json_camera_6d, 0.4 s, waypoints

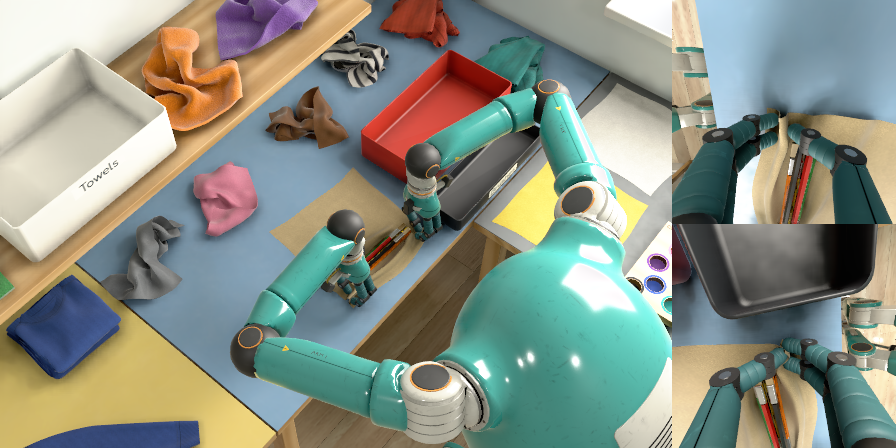R 187 13 1932, 6 60 80, 65 59 -48, 0, tips 0 -5 142, 12 6 144, -12 5 145. L 35 145 1846, 7 59 81, -76 -50 42, 10, tips 0 13 143, 12 -14 145, -12 -14 145. Base. Camera 1614, -4 -57 -82
{"right": {"position": [0.187, 0.013, 1.932], "rotation": [0.758, -0.548, 0.355, 0.650, 0.587, -0.482], "gripper": 0.000, "thumb": [0.000, -0.005, 0.142], "index": [0.012, 0.006, 0.144], "middle": [-0.012, 0.005, 0.145]}, "left": {"position": [0.035, 0.145, 1.846], "rotation": [-0.648, 0.641, -0.411, -0.759, -0.495, 0.423], "gripper": 0.010, "thumb": [0.000, 0.013, 0.143], "index": [0.012, -0.014, 0.145], "middle": [-0.012, -0.014, 0.145]}, "base": [0.000, 0.000, 0.000]}

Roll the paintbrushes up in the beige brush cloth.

{"right": {"position": [0.187, 0.015, 1.935], "rotation": [0.758, -0.548, 0.353, 0.650, 0.587, -0.484], "gripper": 0.000, "thumb": [0.000, 0.007, 0.136], "index": [0.012, -0.005, 0.140], "middle": [-0.012, -0.006, 0.139]}, "left": {"position": [0.035, 0.147, 1.849], "rotation": [-0.649, 0.640, -0.411, -0.758, -0.494, 0.426], "gripper": 0.000, "thumb": [0.000, -0.004, 0.136], "index": [0.012, 0.000, 0.140], "middle": [-0.012, 0.001, 0.140]}, "base": [0.000, 0.000, 0.000]}
